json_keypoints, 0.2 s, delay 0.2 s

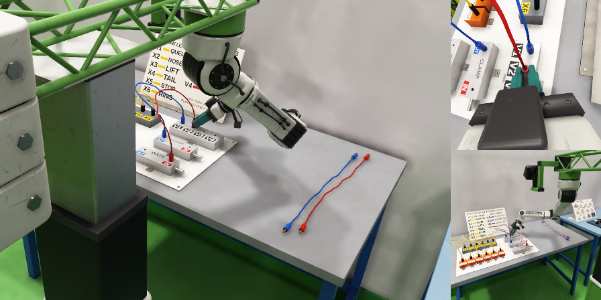R 752 288 915, -27 68 -68, 94 33 -4, 14. Base. Camera -638 -563 1813, 75 39 -53, 50 -86 8
{"arm": {"points": [784.5, 206.5, 996.6, 736.2, 282.8, 915.7, 768.7, 294.1, 914.3]}, "base": [0.0, 0.0, 0.000]}

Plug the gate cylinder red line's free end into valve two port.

{"arm": {"points": [784.5, 206.7, 996.5, 730.7, 280.9, 915.6, 774.5, 296.2, 913.8]}, "base": [0.1, 0.0, 0.000]}
